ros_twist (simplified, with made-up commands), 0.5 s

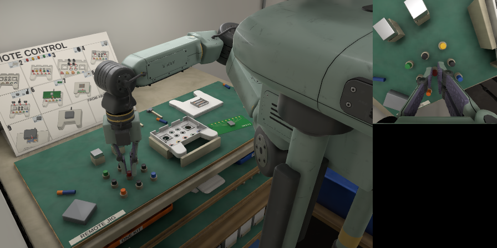R 506 247 47, 0 0 -100, -36 -93 0, 11. Base. Camera -83 432 551, 72 -44 -53, -53 -85 -1

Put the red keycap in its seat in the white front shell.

twist: {linear: {x: 0.027, y: -0.130, z: 0.079}, angular: {x: -0.10, y: 0.06, z: -0.89}}
gripper: {position: 0.008}
cmd_vel: {linear: {x: 0.000, y: 0.000}, angular: {z: 0.000}}
